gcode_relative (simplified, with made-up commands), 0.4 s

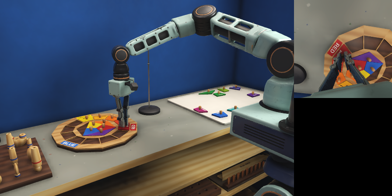R 517 316 43, 0 0 -100, -40 92 0, 11. Base. Camera -357 744 448, 81 -51 -30, -53 -85 -2

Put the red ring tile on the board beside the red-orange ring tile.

G91 G1 X0.0 Y0.1 Z-2.5 A0.0 B0.0 C-0.2 S0.0
